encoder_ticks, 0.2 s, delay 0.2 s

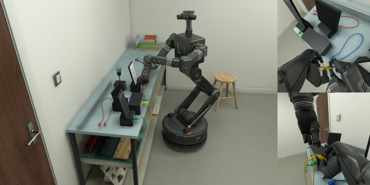R joints 43 7 -51 82 26 -25 55, 568 151 121, 18 79 -59, 89 12 44, 1, tips 20 35 106, 18 56 109, 7 45 63, -10 44 56, -22 42 50. L joints 92 34 -86 79 79 -86 86, 567 165 165, -27 -37 -89, -71 -55 45, 13, tips 17 -27 106, 17 -67 108, 7 -43 74, -9 -40 66, -21 -39 60. Torso joints 287. Base. Camera 1357 1870 1078, -35 -81 -47, -91 42 -5
2542,2131,1462,2986,2339,1758,2670,1,20,35,106,18,56,109,7,45,63,-10,44,56,-22,42,50,3096,2433,1071,2943,2948,1065,3031,13,17,-27,106,17,-67,108,7,-43,74,-9,-40,66,-21,-39,60,287,0,0,2048

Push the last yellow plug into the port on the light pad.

2543,2131,1462,2985,2340,1759,2670,0,21,48,99,21,44,101,7,45,63,-10,44,56,-21,42,51,3101,2373,1045,2880,2946,1017,2991,14,17,-27,106,17,-67,108,7,-44,74,-9,-40,66,-21,-39,60,287,0,0,2048
